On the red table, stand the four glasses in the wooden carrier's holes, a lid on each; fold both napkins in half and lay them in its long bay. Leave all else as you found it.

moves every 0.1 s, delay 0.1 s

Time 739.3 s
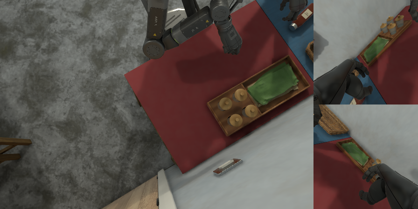C581 R571773359500600500569500427032t515523624i524571625m506571625r490540566l479539559e491768357 L635773398500600500467500594032t515477625i524430626m506430625r490460566l478460559e640754493

R499500499
L500500499
hold
L500500499
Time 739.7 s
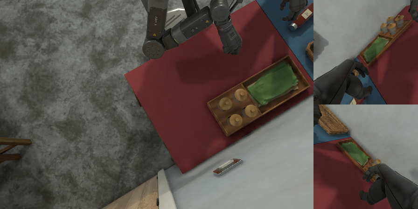C581 R571773359500600500569500427032t515523624i524571625m506571625r490540566l479539559e490767357 L635774398500600500467500594032t515477625i524430626m506430625r490460566l478460559e640754492

hold
hold
hold
hold
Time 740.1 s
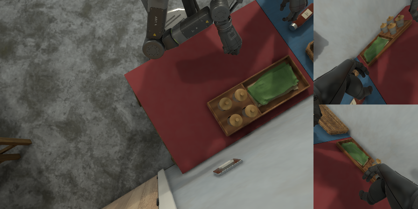C581 R571774359500600500569500427032t515523624i524571625m506571625r490540566l479539559e490767357 L635774398500600500467500594032t515477625i524430626m506430625r490460566l478460559e640754492

hold
hold
hold
hold
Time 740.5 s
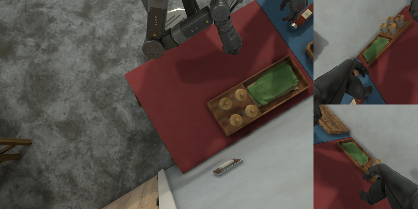C581 R571774359500600500569500427032t515523624i524571625m506571625r490540566l479539559e490767357 L635774398500600500467500594032t515477625i524430626m506430625r490460566l478460559e640754492

done
